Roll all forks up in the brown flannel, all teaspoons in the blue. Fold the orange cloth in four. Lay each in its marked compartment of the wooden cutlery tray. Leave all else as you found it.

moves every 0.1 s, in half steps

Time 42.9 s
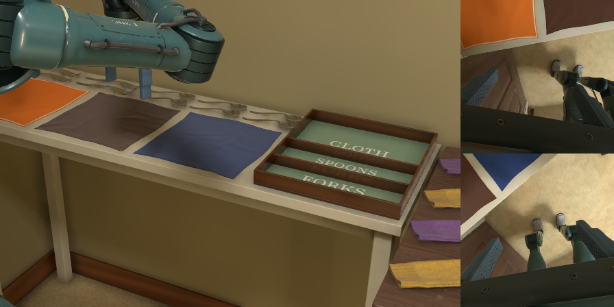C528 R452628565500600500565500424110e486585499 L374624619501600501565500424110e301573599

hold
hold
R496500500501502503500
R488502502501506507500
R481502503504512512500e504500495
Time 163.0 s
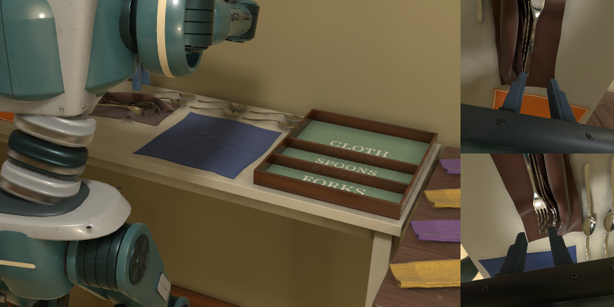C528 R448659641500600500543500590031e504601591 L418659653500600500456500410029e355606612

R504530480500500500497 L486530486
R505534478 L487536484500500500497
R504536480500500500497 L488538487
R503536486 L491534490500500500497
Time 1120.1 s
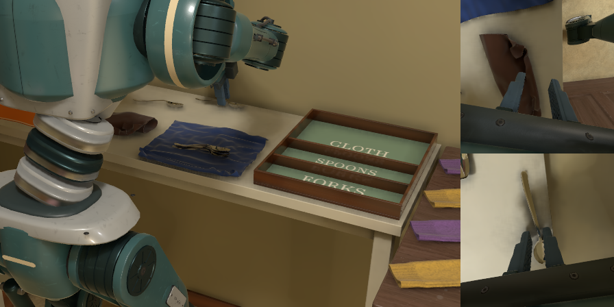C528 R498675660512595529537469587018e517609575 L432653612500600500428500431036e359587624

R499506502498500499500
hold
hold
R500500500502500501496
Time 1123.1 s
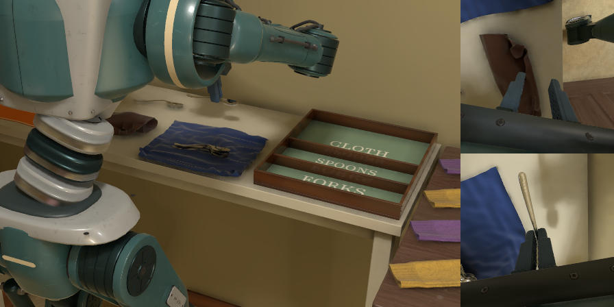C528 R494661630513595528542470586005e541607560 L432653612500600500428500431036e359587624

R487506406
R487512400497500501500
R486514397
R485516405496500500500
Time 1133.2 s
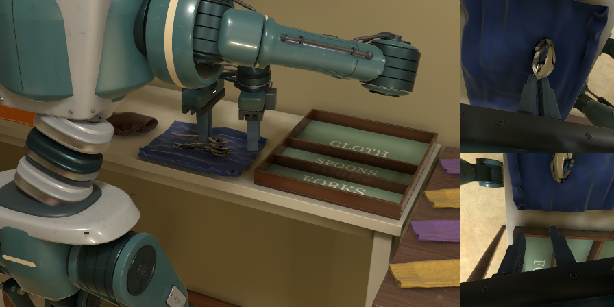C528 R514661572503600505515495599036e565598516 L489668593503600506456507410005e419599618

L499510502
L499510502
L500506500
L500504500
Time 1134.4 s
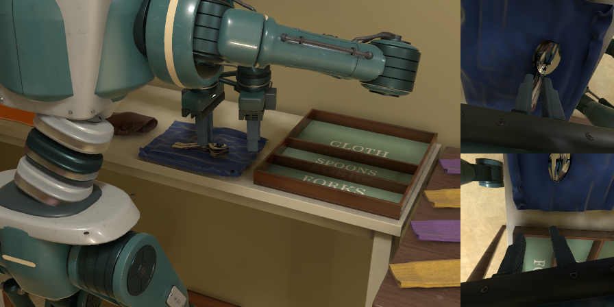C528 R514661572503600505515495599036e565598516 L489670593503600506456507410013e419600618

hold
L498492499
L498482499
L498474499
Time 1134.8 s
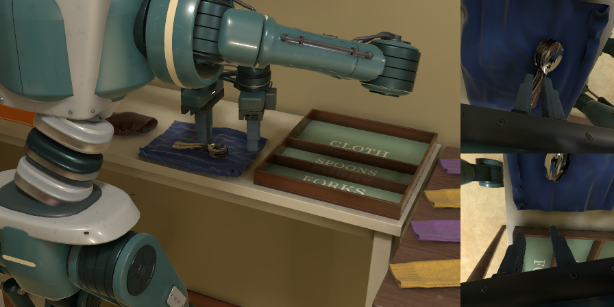C528 R514661572503600505515495599036e565598516 L488668593503600506456507410013e419599618

R500500500499498502503 L498470499500500500503
L496476500500500500503
R502500501500500500500 L489484500500500500503
R498500499501502498500 L481490499
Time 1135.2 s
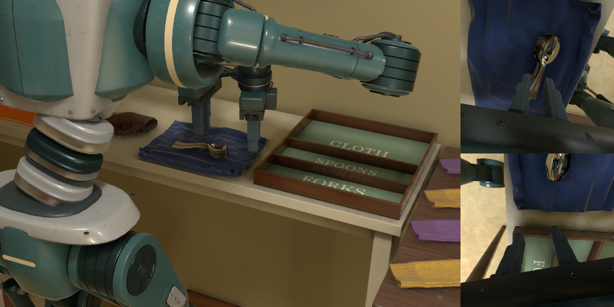C528 R514661572502600505514495599039e566598516 L487663593503600506456507410019e417597619

R494502498501504498500 L470494499500500500504
R489504495500508500500 L459498500
R484504496502510501500 L450498501500500500504
R483506495502512501500 L448498500
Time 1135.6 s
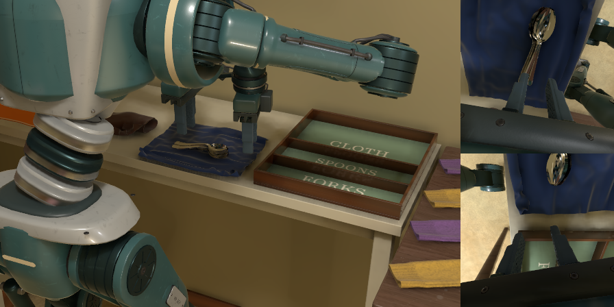C528 R512662571503600505519494598039e565599517 L479662592504600506456507410027e410596622

R481508494502514501500 L449500498500500500504
R478508495502516501500 L453500498e465492512
R480508496502516501500 L458502498
R483510495502514501500 L465506496
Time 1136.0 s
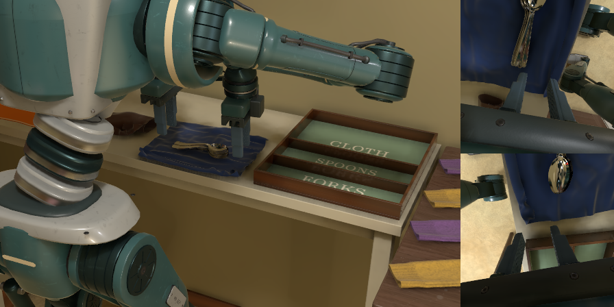C528 R507664570503600506532493595039e564602519 L467663592504600507456508410031e402595625

R484512496500512500500 L468512493499500502504
R486514497500514500500 L468516493
R486516498500514500500 L468520493500500500503
R486516498502514501500 L473522493500500500500
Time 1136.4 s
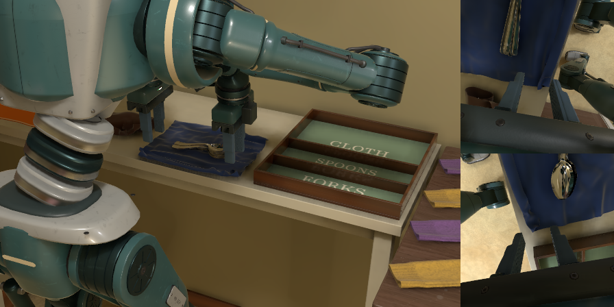C528 R503667569503600506541493591039e563605522 L460666591504600507456507410038e396597626

R488516497501512503500 L478522495
R490512498499508502500e497506507 L484516496
R494508500500506500500e499500508 L488510497
L494506500
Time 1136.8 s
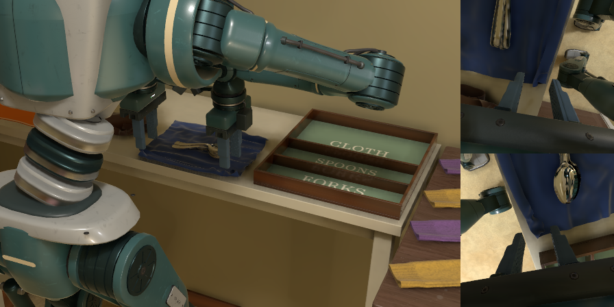C528 R502670569503600506547493588039e562607523 L457670590503600506456507410038e394599626

L498502499500500500503
hold
hold
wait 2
R500506500 L500504500
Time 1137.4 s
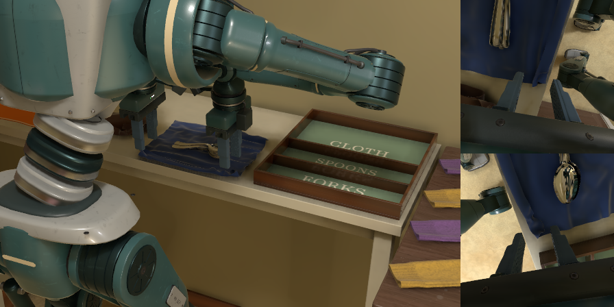C528 R502670569503600506547493588039e562607523 L457670590503600506456507410041e393599626

R500510500497500501500 L500510500497500501500
R500516500495500502500 L498516499495500502500
R500520500495500502500 L497520501495500502500
R500522500495500502500 L497522501495500502500
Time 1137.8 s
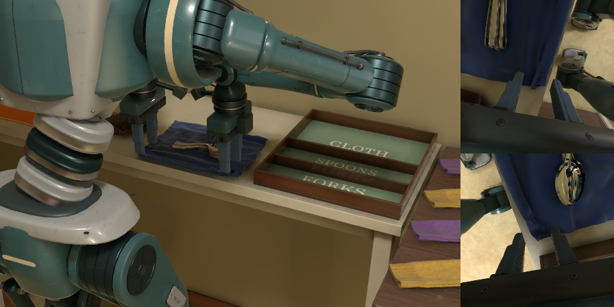C528 R502673569502600504547496588039e561608523 L457673590502600504456504410041e393601625

R500522500494500504500 L498522499495500502500
R500518500 L498518499495500502500
R500512500497500501500 L498512499
hold
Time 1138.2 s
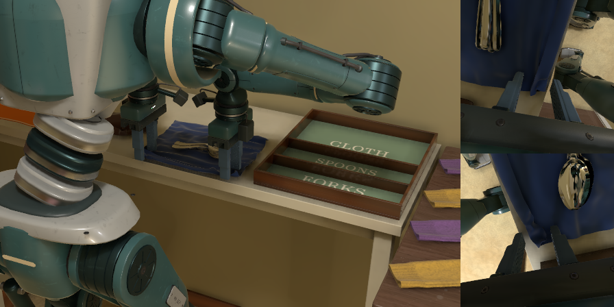C528 R502677569500600500547500588039e561609524 L456677590500600500456500410041e392603625

hold
hold
R498500495500500500497 L496500494500500500497
R494500489 L494500489
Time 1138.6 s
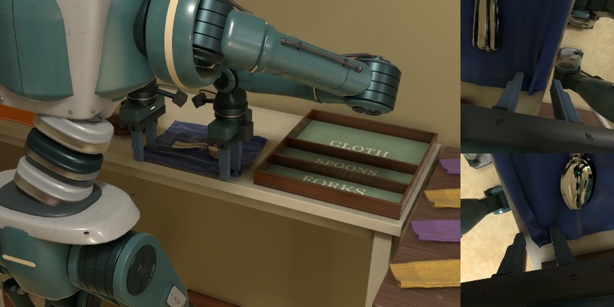C528 R501677568500600500547500588036e561609524 L456677589501600500456500410038e392603625

R496500490500500500497 L495500491
L499500497500500500497
R500500500500500500497
L500500500499500502497
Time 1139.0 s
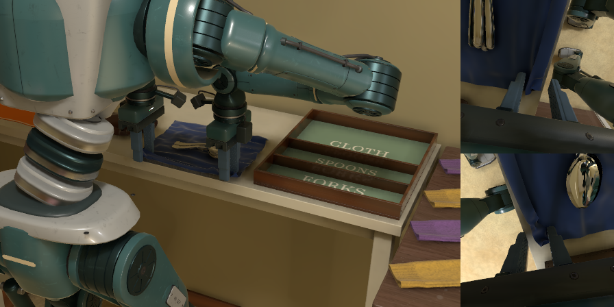C528 R501677567500600500547500588030e561610523 L455677588500600500456500410032e392603625

R500500500500500500497
L500500500500500500497
R500500500500500500497
L500500500500500500497
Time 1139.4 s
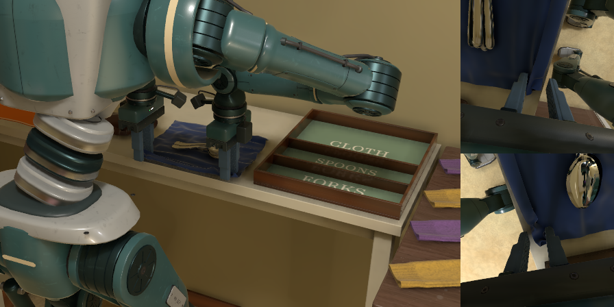C528 R501677567500600500547500588024e561610523 L455677588500600500456500410029e392603625

R500500500500500500497
L500500500500500500497
R500500500500500500497
L500500500500500500497
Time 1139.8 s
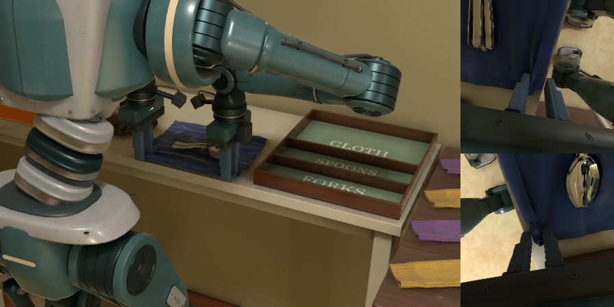C528 R501677567500600500547500588018e561610523 L455677588500600500456500410020e392603625

R500500500500500500497
L500500500500500500497
R500500500500500500497
L500500500500500500497
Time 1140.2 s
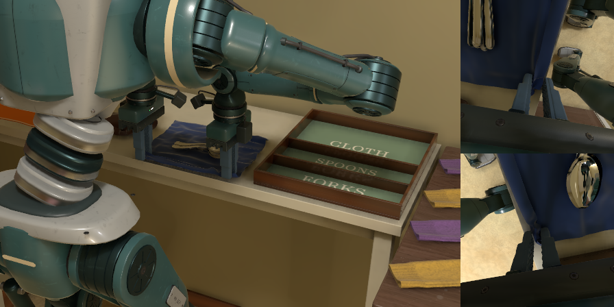C528 R501677567500600500547500588012e561610523 L455677588500600500456500410014e392603625

R500500500500500500497
L500500500500500500497
R500500500500500500497
L500500500500500500497
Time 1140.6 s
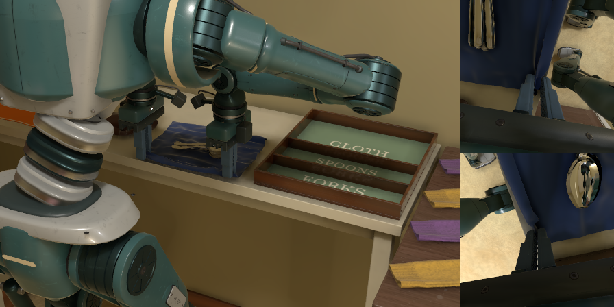C528 R501677567500600500547500588004e561610523 L455677588500600500456500410011e392603625

hold
R500502500 L500500500500500500497
R500502500500500500497
hold
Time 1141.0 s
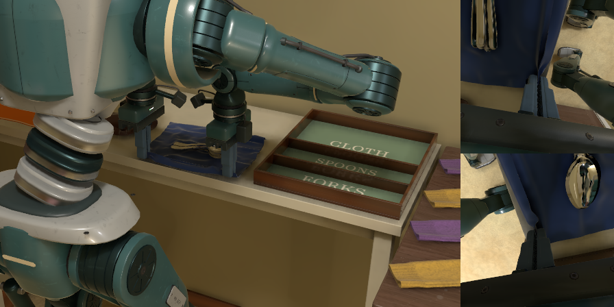C528 R501677568500600500547500588002e561609523 L455677588500600500456500410003e392603625

hold
hold
R500498500503500499500 L502496501505500498500
R501492503509500495507 L503490503510500496500
R502486505516498493500 L504482506514500493500
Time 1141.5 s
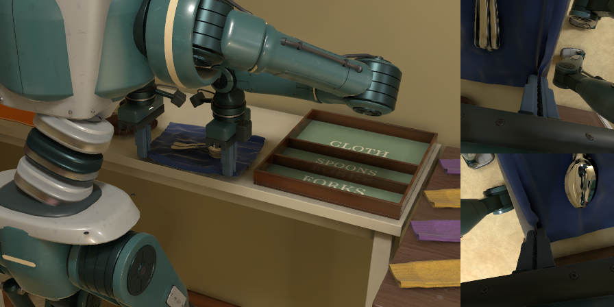C528 R501676568501600502547498588002e561609523 L456676588501600503456503410003e393603625

R503478508518498492500 L505476509517500490500
R503476508516498492500 L505474509516500492500
R505478509511498494500 L507476509511500494500e509480504
R504480510 L508478512505500498500
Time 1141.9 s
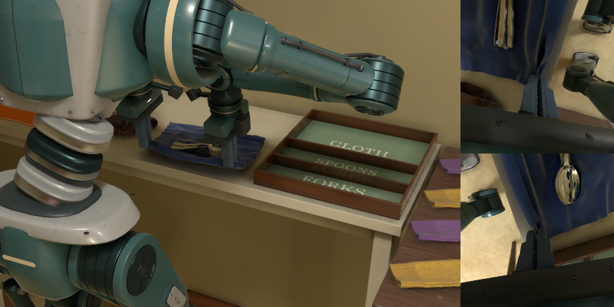C528 R502671569507599515545484588003e562608521 L457671590508599515457517411003e394599626

R505482513 L505480513499500502500
R505484515496498500500 L507482514497500503500
R507484516493498501500 L508486516495500502500
R507486514492498503500 L510488517492500503500
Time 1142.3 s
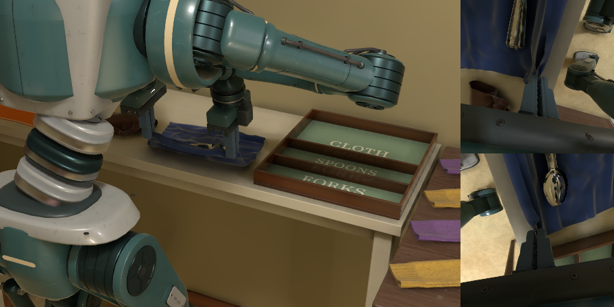C528 R503667572506599513544486589003e562606524 L459667593506599513457514411003e393596626

R507490514492498503500 L510490517492500503500
R508494518490500504500 L509492519490500504500
R509496521487500505500 L511496522486500507500
R511496522486500507500 L511498522484500508500
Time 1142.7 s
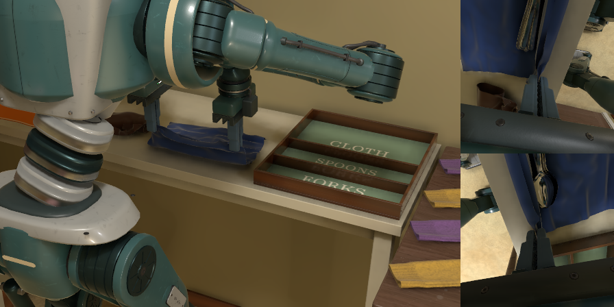C528 R505666576503600506544493590003e562605526 L460665597503600506456507410003e393595627

R511496520484500508500 L511498520484500507500
R508498516486500507500 L508500516487500505500
R506498511491500505500 L506500511491500505500
R504498506495500502500 L504500506495500502500
